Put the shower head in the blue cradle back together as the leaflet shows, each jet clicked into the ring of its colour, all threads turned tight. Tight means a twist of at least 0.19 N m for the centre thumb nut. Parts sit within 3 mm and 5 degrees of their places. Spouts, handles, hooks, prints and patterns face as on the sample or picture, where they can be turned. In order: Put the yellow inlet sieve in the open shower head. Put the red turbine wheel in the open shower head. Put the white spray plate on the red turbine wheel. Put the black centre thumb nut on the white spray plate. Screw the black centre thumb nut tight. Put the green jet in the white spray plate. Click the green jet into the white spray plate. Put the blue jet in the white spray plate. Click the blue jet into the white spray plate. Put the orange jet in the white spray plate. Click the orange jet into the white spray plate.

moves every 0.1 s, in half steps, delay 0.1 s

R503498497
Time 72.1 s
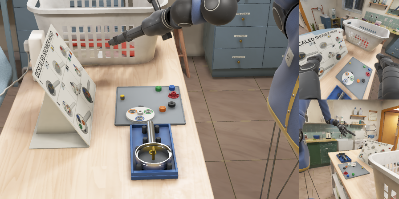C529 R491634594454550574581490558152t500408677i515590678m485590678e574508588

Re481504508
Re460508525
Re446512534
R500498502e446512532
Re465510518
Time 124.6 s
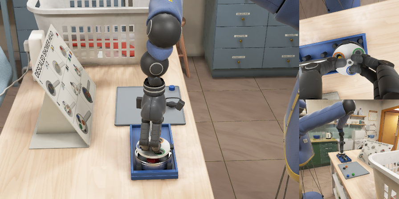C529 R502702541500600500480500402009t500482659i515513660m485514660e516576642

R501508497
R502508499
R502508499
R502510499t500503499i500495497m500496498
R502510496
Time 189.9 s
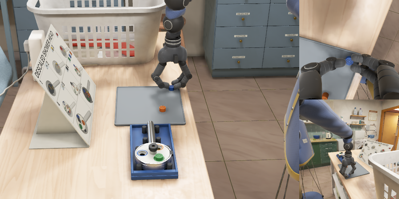C529 R520717661500600500597500525012t500480659i515514661m485514661e592590730

R502496496t500505497m500496497
R502488496t500506498i500495498m500495498
R501476497t500505498
R501458494500494500500
R500442488500484500500m500494497
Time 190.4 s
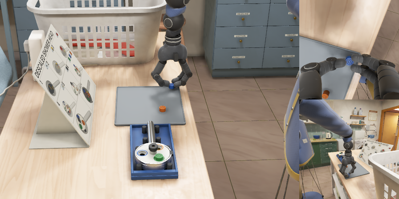C529 R520714661500600500597500526012t500481658i515515661m485515661e592589730

R496428479500476500500e508464490
R493426467500470500500e498456482
R489442448500468500500
R486466433501468497500
R482484419501466497500
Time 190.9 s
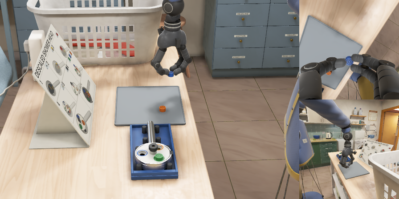C529 R518697652500600500587500549012t500481658i515515661m485515661e592579726

R482492407500464500500e431474454
R481496398498464501500e427474447
R481496394498464501500e423478442
R479496395500464500500e421486441
R480498397498464501500e425486436
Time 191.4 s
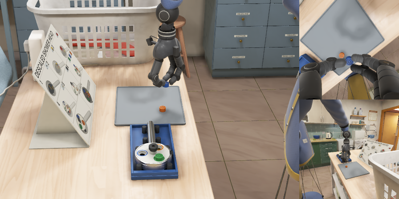C529 R512696626500600501566499575012t500481658i515515661m485515661e571570711

R479498395498464501500
R479496395498464501500
R479496395497464499500e433492427
R480498397500464500500e436490424
R479498395498464501500e438494421
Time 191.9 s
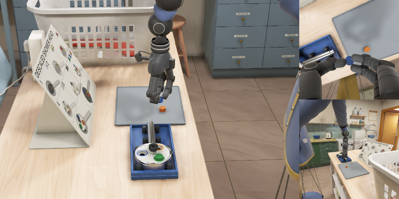C529 R506696598501600500537499593012t500481658i515515661m485515661e549565690

R479498395498464501500e443496420
R479496395498464501500e446496418
R479498395498464501500e450498416
R479498395498464501500
R480498397500464500500
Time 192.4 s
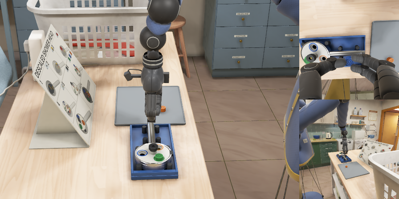C529 R500696570500600500503500600012t500481658i515515661m485515661e533562665

R482498403500464500500
R482498407498464501500e469498420
R485502420498470501500
R487504435498476501500t500504499i500494497m500494496
R492506453498484501500
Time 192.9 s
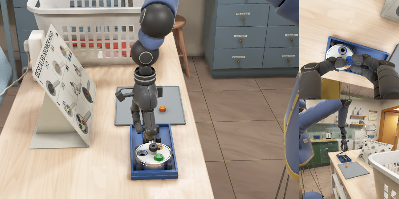C529 R495697546501600500472500596012t500481658i515515661m485515661e523561641

R495508470498490501500
R498508482
R499506491500496500500
hold
hold
